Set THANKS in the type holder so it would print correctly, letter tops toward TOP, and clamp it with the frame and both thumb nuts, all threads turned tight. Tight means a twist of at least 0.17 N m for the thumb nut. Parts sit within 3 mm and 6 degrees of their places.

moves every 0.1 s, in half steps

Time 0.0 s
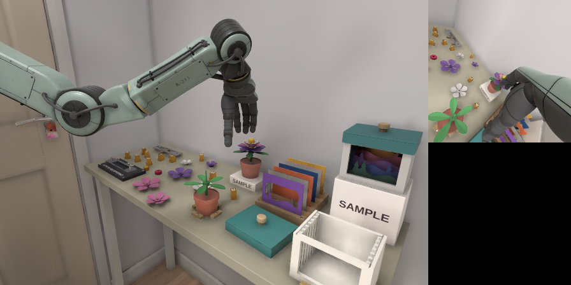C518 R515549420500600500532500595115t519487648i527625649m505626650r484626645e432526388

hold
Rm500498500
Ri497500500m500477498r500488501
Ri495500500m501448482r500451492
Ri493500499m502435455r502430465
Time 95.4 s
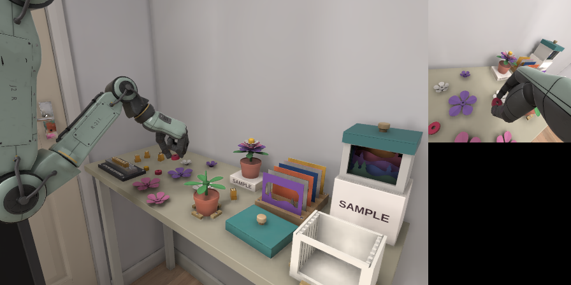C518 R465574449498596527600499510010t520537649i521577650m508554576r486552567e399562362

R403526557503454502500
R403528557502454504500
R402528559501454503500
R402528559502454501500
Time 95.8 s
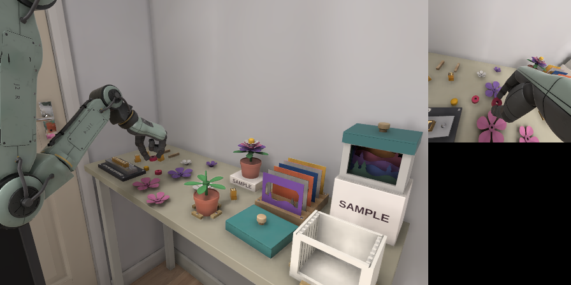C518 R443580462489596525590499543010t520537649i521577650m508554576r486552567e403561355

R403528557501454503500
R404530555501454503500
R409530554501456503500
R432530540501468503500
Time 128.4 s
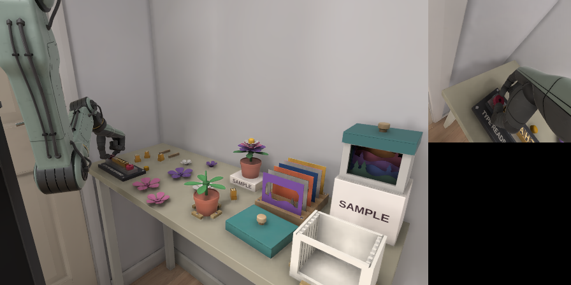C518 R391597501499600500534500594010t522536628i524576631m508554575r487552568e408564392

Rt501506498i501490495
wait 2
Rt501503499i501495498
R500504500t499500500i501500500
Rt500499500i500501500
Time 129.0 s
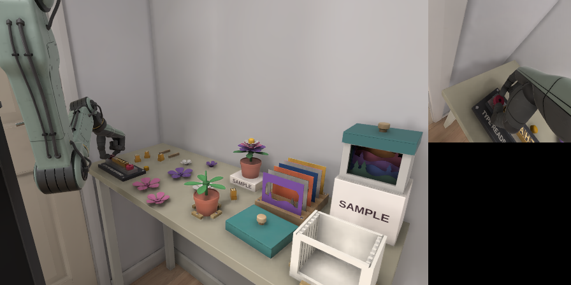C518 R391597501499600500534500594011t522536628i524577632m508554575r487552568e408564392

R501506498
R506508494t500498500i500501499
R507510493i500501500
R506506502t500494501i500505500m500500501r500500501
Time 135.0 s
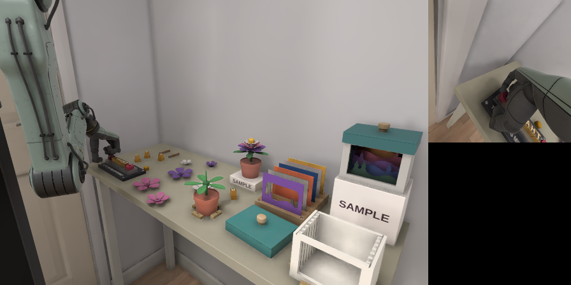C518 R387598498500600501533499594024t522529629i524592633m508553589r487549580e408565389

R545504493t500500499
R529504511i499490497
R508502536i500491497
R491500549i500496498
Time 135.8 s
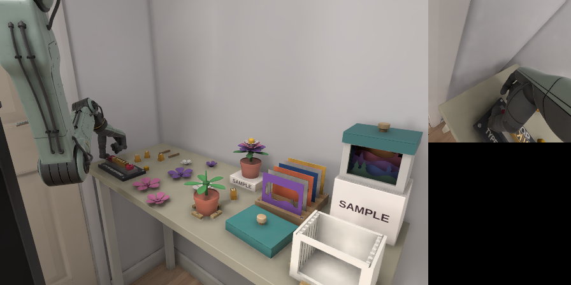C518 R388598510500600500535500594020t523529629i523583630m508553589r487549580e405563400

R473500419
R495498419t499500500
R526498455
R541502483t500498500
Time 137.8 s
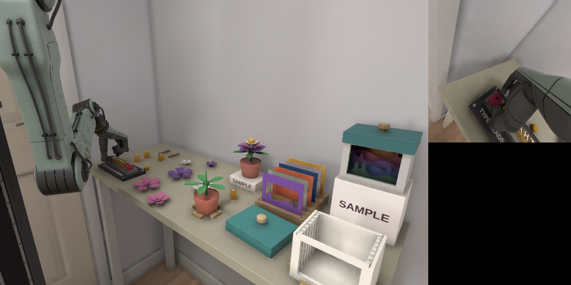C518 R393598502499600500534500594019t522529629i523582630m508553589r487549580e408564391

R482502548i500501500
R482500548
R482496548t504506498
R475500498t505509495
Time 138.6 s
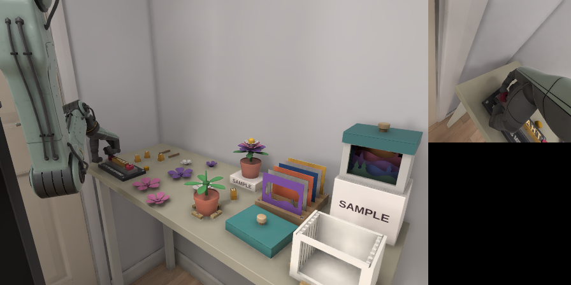C518 R386598497499600501533499595022t523530628i526590632m508553589r487549580e408565389

R548502495i498493498
R547502515i497492498
R530502531i498491498
R502498542i499495498
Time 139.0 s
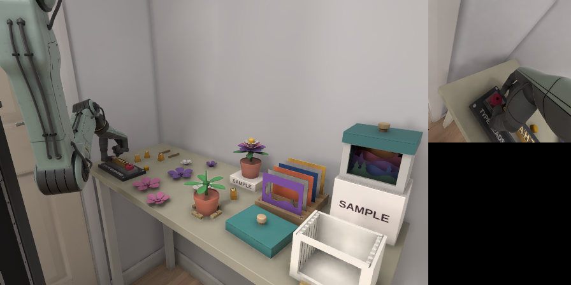C518 R393598502499600500534500594019t523529629i523581630m508553589r487549580e408564391

R483500546i499501500
R478500550
R480500558
R488500554t508509496
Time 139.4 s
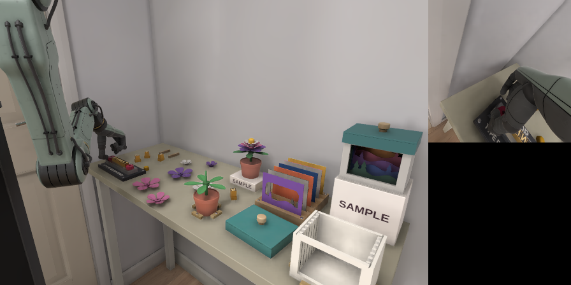C518 R389598510500600501534499594023t523526631i523583630m508553589r487549580e406563399

Rt502510494i500501500
Rt500503498
Rt499499500
Rt498498501
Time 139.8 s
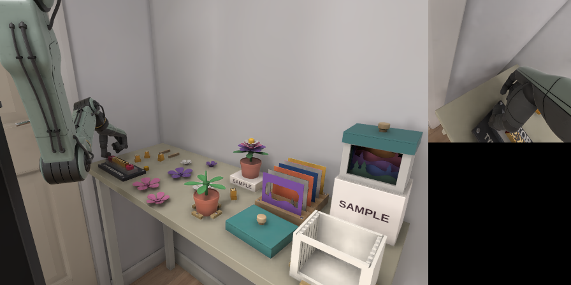C518 R389598512500600500535500594019t523530628i523584630m508553589r487549580e405563402

hold
R492502476
R475500423
R483498407
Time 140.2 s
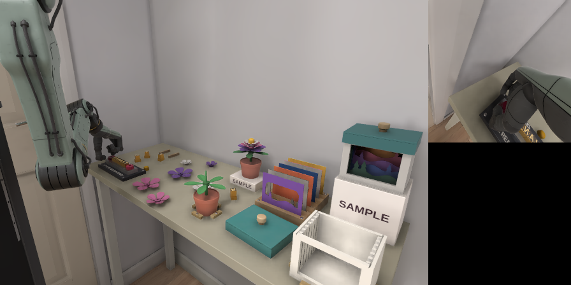C518 R386598502500600500535500594020t522529628i523584630m508553589r487549580e406564395

R513498438
R532502475
R544506490i499494498
R547506497i497494498
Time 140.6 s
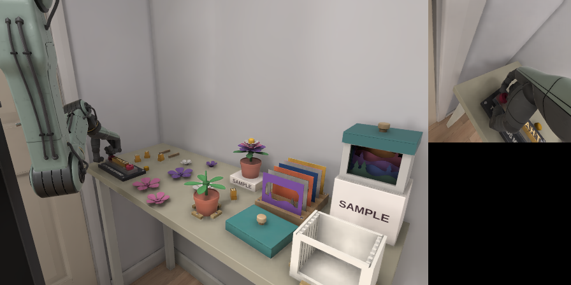C518 R387598498499600501532499595022t522529628i526587631m508553589r487549580e409565388

R545504507i496494499
R528504513497498501500i497497499
R498498518500480500500t501506499i501494498m500500498r500500498
R488500516501478498500t501513496i502490496m500500496r500500496
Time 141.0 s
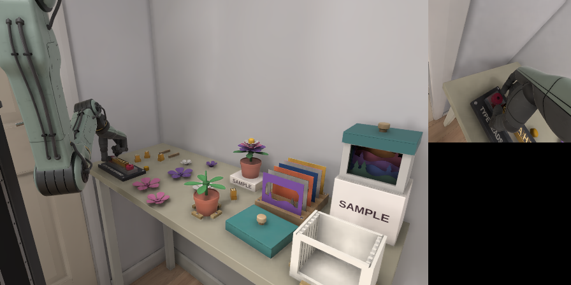C518 R392598501500600500524500597016t522532628i523581629m508553588r487549579e409565390

R490502508t500499501i500499501m500500501r500499500
R497502501502502501500i500500502r500500502
R500500500501508503500t501500501i500498501m500500502r500500502
R500502500500508500500t501512496i502488495m500500497r500501497
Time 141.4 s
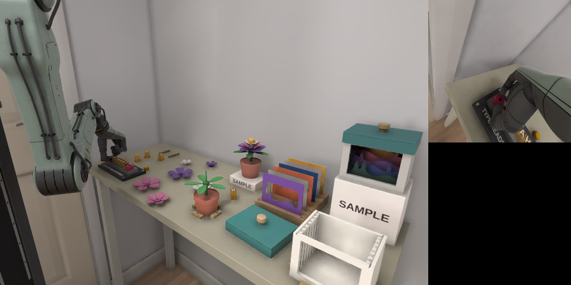C518 R391598501499600500525500597013t522533629i524577630m508553589r487548579e409564390

Rt502521491i503480490r500500496
Rt502520491i503482491m500500496
Rt503521491i504481491m500500496r500500497
Ri504480490m500500496r500500497
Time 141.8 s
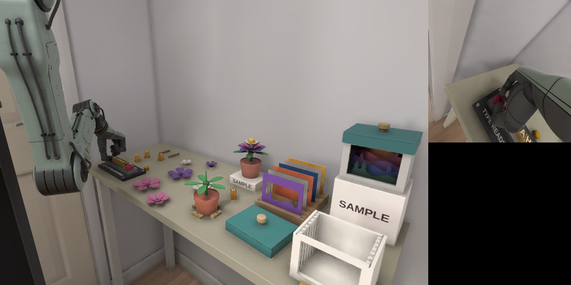C518 R392598501500600500526500596009t523536628i525576630m508553584r487549575e408564390

Rm500500496r500500497
R497502501499504502500m500500496r500501497
R497502501499522502500
R497502501500542500500m500500496r500501497
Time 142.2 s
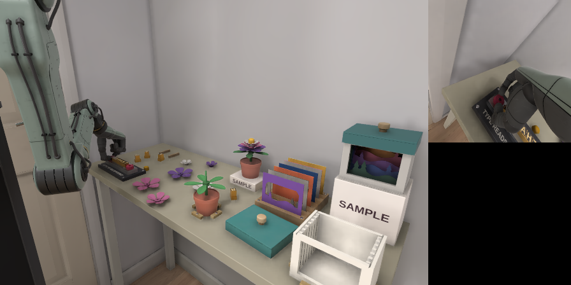C518 R391598501499600500537500593009t521536629i526576630m508553579r487550571e408564391

R498502499498550499500
R498502499498552499500m500501497r500501497
R500502500498552499500
R500502500500552500500
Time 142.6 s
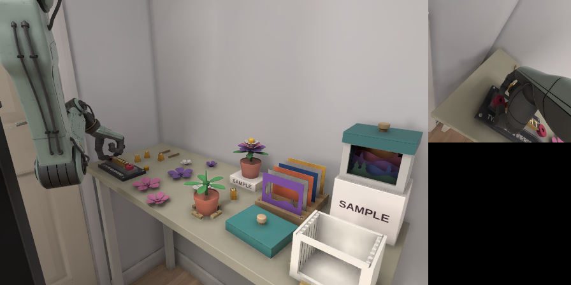C518 R391598501499600500570500572009t516536628i527575630m508554576r487551568e404563398

R498502499500554500500t510520490r500501499
R498502499498554499500
R498502499498552499500
R498502499498548499500
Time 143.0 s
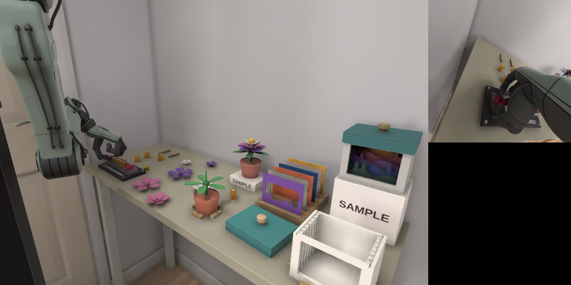C518 R391598501500600501592500539009t517536628i527575630m508554576r487552567e399561407

R500502500497532501500
hold
Rt511520490
hold
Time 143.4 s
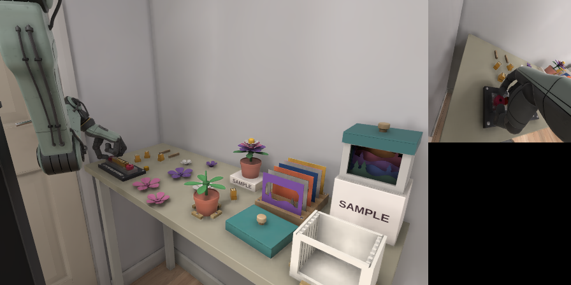C518 R391598501500600500595500531009t517536628i527575630m508554576r487552567e398560410

Rt509516494i500483491
R500500500t503505498i500494498
Rt499500500i501500500
Rt499499500i501501500
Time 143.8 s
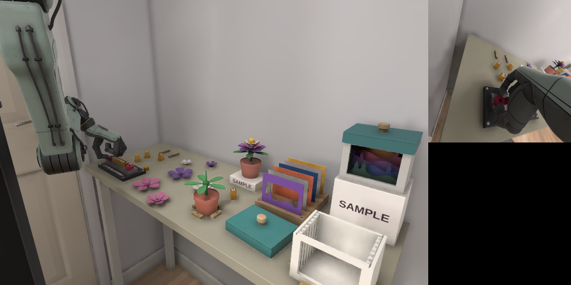C518 R391598501500600500595500531010t517536628i527576631m508554576r487552567e398560411

R500504500500494500500
R502504501500464500500t500498500i500501500
R502502501500432500500t500496500i500503500
R504500500502420501500t502493500i499506499m500499504r500499503
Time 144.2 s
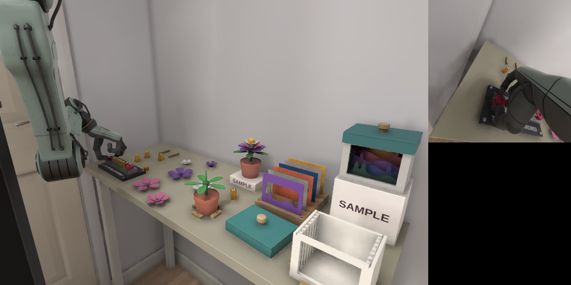C518 R391599501500600499579501561015t517533628i527579631m508554576r487551567e401562404

R504498500502420501500t504494500i498505499m500498508r500499506
R502496501502426501500t504498501i497503500m500498509r500499507
R501498503502432501500t503501500m500500507r500499507
R501498503503434499500t502500500i498500500m500501507r500498507
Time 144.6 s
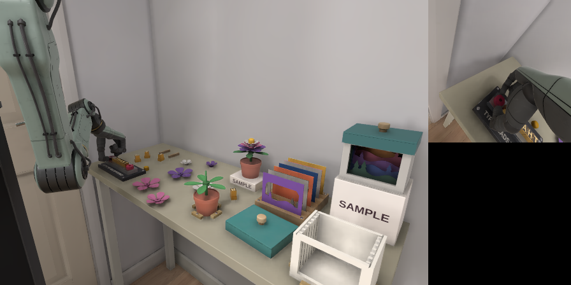C518 R391599501500600499535501593019t521529629i524583631m508552586r487550576e407564393

R500498500503454499500t501503500i499496500
R500500500502484501500t501505500i500495500
R500500500502502501500i500495500
R500500500502508501500t500503500i501495500
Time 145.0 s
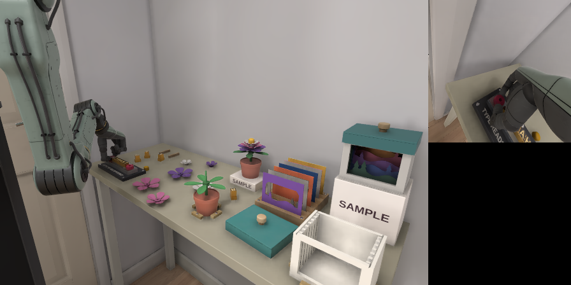C518 R391598501500600500524500597013t522533629i523578631m508552590r487548580e409564391

Rt499500500i501495500
R500500500500502500500t500498499i500499499
Rt501508496i501492495m500500497r500500498
Rt502516493i503484491m500499496r500500496
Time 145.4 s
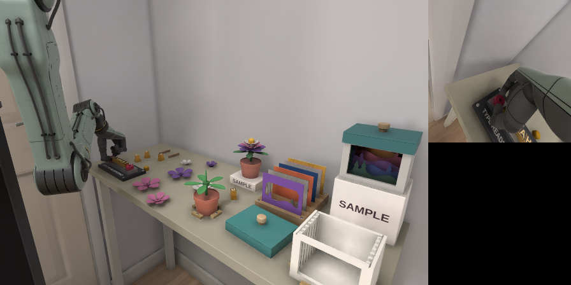C518 R391599501500600500526500597011t522534627i524576629m508553588r487548579e408564391

Rt502514495i503486493
R500498500500516500500t502514495i503485494m500500496r500500496
R498500499500538500500t502515495i503484493m500500496r500500497
R498500499500550500500t502516493i502482491m500500496r500500497
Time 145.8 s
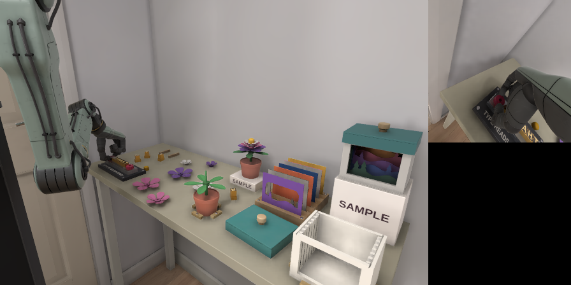C518 R391598501500600500544500590009t520535628i525575630m508552583r487548574e408564392

R499500497500552500500t504519491i503480489m500500496r500501497
R498502499500552500500t506520490i504479488m500500496r500501497
R499502497498552499500m500500496r500501497
R497502501498552499500m500500497r500501497
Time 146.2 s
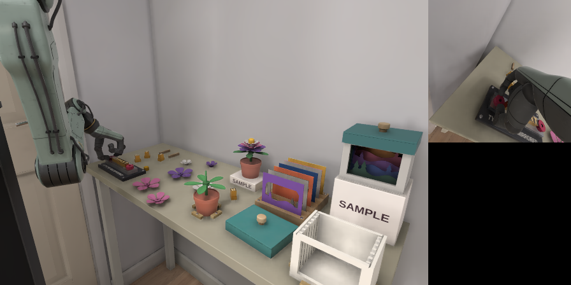C518 R391598501500600500575500566008t517536628i526575631m508552578r487550570e404563399

R498502499498552499500i501479488m500501498
R499502497500552500500
R499502497500552500500t512520490m500502498r500502499
R500502496498540499500
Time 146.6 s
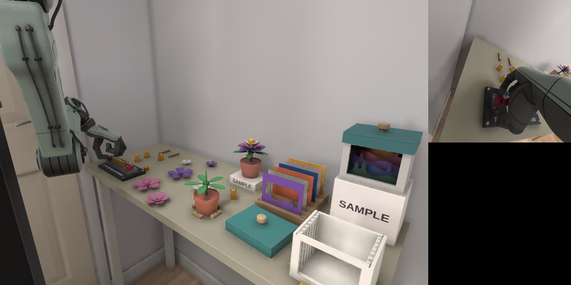C518 R391598501500600501594500535009t513537628i527575631m508554576r487551568e399560408

hold
hold
hold
Rt510519490i501481489
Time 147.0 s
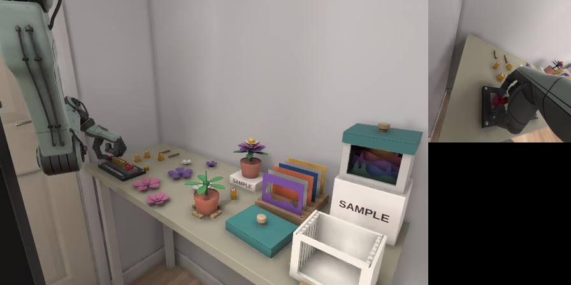C518 R391598500500600500595500531009t516536629i526574631m508554575r487552568e398560410

R497502505t506509496i500491496
Rt500499500i501500500
R497504505500494500500
R498504506499464502500i501501500
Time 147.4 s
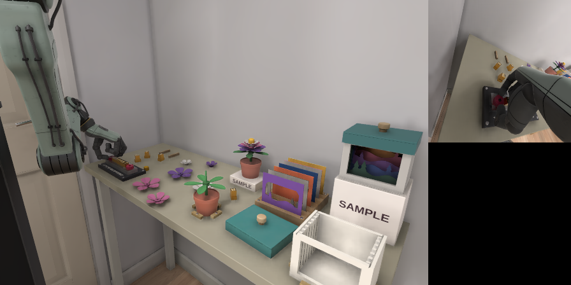C518 R391598501500600500593500536011t515535629i525576631m508554575r487552568e398560410

R500502504499432502500t501498500i501501500
R501500503500420500500t501497500i501501500
R503500499502420501500t501493501i500506500m500499502r500499502
R502500501502424501500t504493501i499507499m500499507r500498506
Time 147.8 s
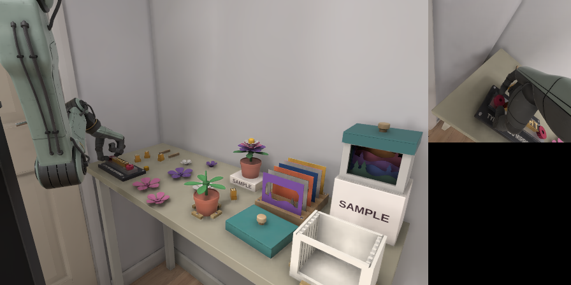C518 R391599501499600499558501581017t516530629i526580631m508554576r487551569e405563398

R501498503503430499500t505497500i497506499r500499506
R502498501503434499500t505501500i497499500m500499512r500498510
R503498499502454501500t503506499i498496500r500498507
R500500500502484501500
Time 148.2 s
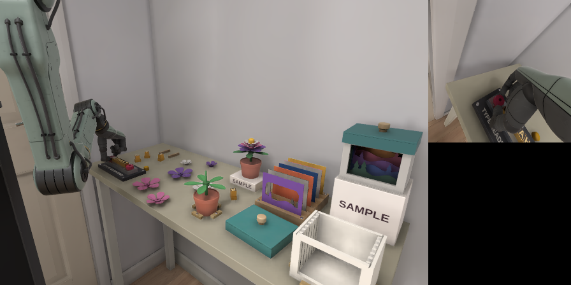C518 R392598501500600500522500597016t522531629i523580630m508552589r487549579e408564391

R500502500502502501500t501505500i501495500
R500502500500508500500t500502500i500495500
R500500500500506500500t500498500
Rt500498499i500499499
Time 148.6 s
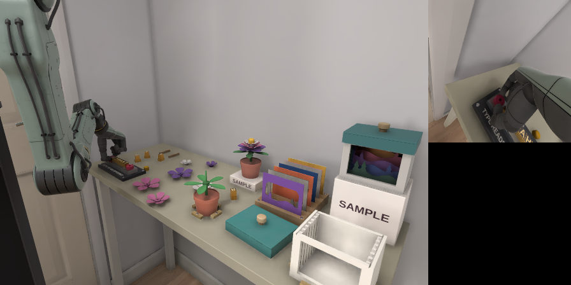C518 R391598501500600500526500596013t522533629i523577631m508552590r487548579e408564391

Rt501508497i501492496m500500497r500500498
Rt502517493i503484491m500499496r500500496
Rt503520491i504481489
Ri504481490m500500496r500500496
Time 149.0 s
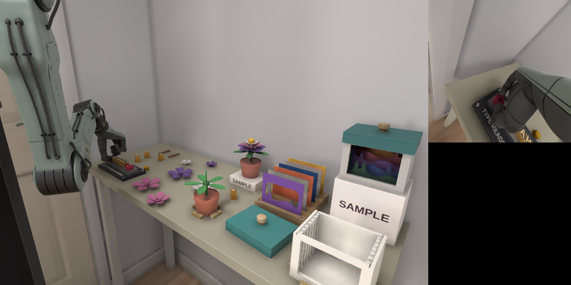C518 R392599501500600500526500596009t522535628i524576630m508551586r487548576e408564391

R498498499t502520491i504479489m500500496r500500497
Rm500500496r500500497
R496498500m500500496r500501497
Rt501520490m500500496r500501497
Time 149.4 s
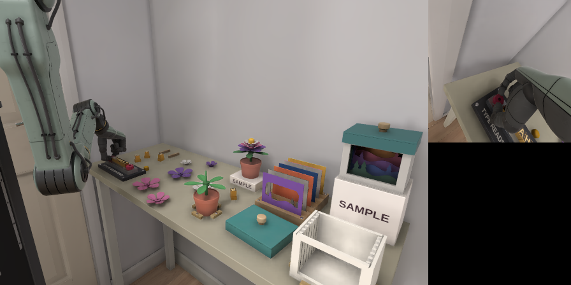C518 R392598501500600500527500596009t524536628i528575631m508552581r487549572e408564391

hold
Ri500479488m500501497r500501497
hold
R496498500500510500500
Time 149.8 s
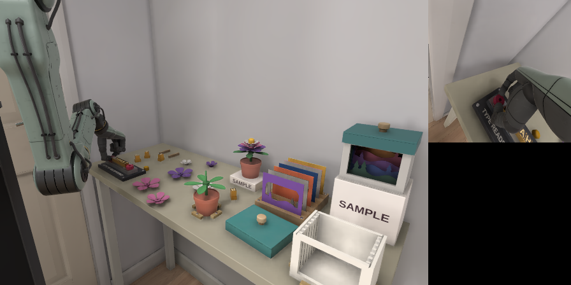C518 R391598501500600500528500596009t522536629i525576631m508553577r487550569e408564391

R498498499500532500500m500501498r499502499
R499500497500548500500
R499500497500552500500
R499500497498552499500
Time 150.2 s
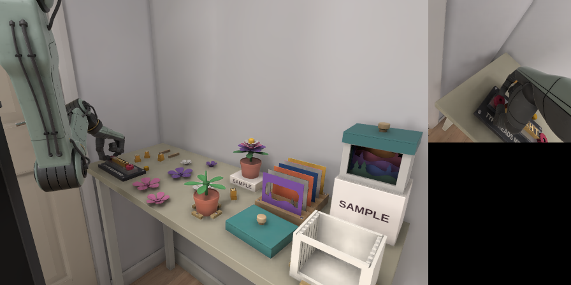C518 R391598501499600500559500581009t517536628i525576631m508554575r486552568e406564395

R499500497498552499500
R499500497500546500500t510520490
R498500499500532500500
R499500497498522499500
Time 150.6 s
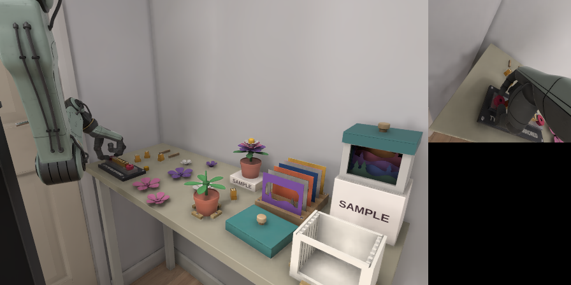C518 R391598501499600501579500561009t515537628i526576631m508554575r486552568e402563401

R499500497498518499500
R500500496498520499500
R500500496500520500500t512520490
R501500498500494500500
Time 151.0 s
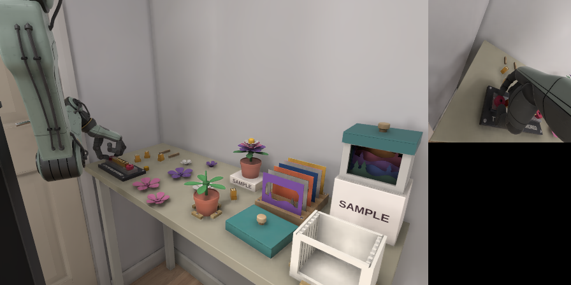C518 R391598501500600500585500553009t514537628i526576631m508554575r486552568e401562405

hold
Rt513520490
hold
hold
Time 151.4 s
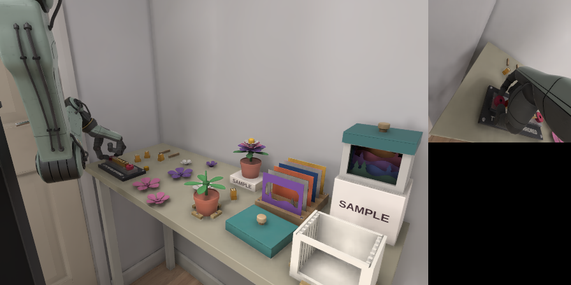C518 R391598501500600500581500558009t516537628i526576631m508554575r486552568e402562403

Rt514520489
hold
hold
hold
hold
hold
Rt515521489
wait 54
R500498500t510517493i501482490
Rt505507498i500493497
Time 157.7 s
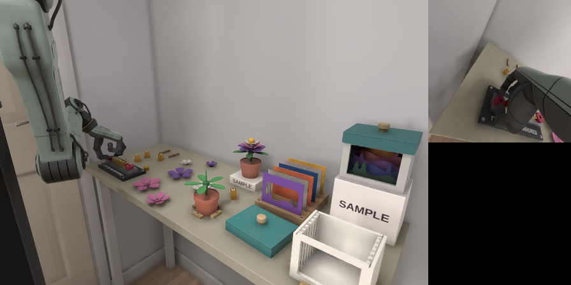C518 R391598501499600500581500559009t517537628i525576631m508554575r486552568e402562403

R501496498t499500500i501500500
R502496497t499499500i501500500
R501496498i501501500
R500492500t499500500i500499500
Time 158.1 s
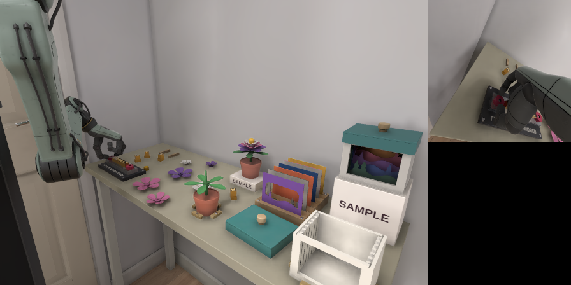C518 R391597501500600500582500557011t516536628i525577632m508554575r486552568e401562403

R500472500t499499500i500501499
R501450498t501495500i500505499m500499502r500499502
R513438487t503491500i498509499m500499507r500498506
R528436475t504489500i497510499m500498509
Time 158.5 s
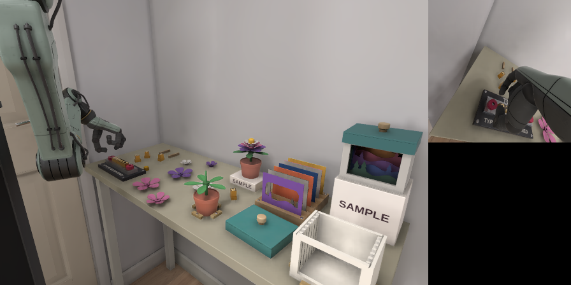C518 R392588500500600501582500557017t517531628i525581631m508553578r486551570e401562405

R541442465t502489505i496510502m500499509r501499507
R548452457t500489511i497509508m499500507r501499506
R543462461i498506508
R534472469t498497505i498505506m500501503r500499503
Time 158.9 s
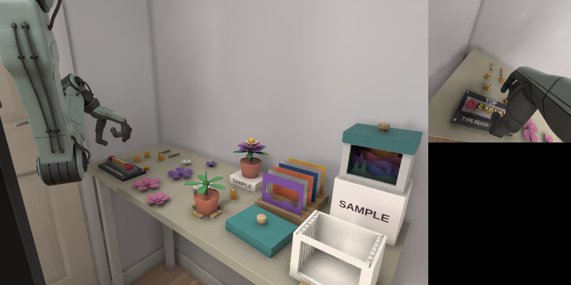C518 R401577491499600501582500557036t519517638i521593638m508552588r487549578e404563400

R518486483i499502502
hold
R500500500t502500500
hold
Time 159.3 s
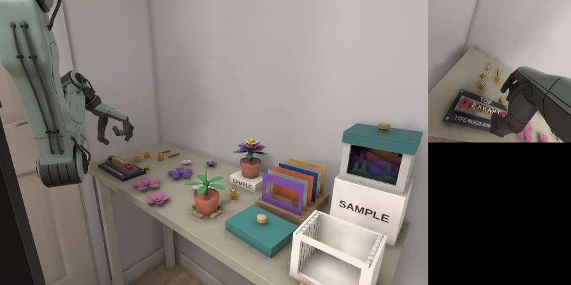C518 R404575489499600500582500557038t518517639i520596640m508552589r487548579e405563399

Rt502499500
hold
hold
hold
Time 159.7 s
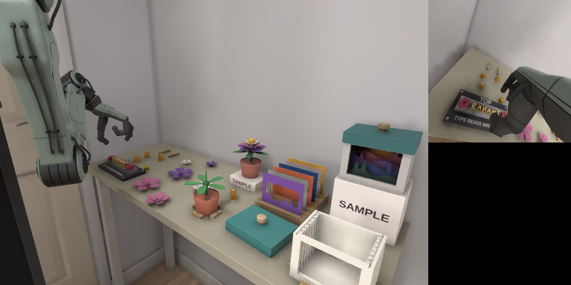C518 R404575489500600500582500557038t520517639i520596640m508552589r487548579e405563399

hold
hold
hold
hold
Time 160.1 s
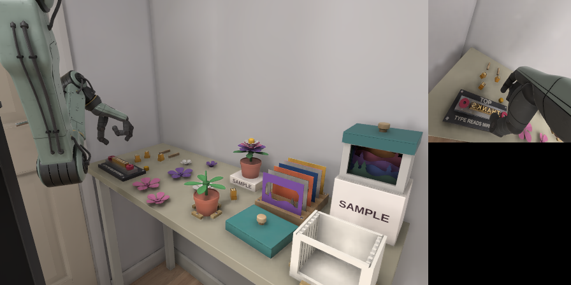C518 R404575489500600500582500557038t520517639i520596640m508552589r487548579e405563399

done
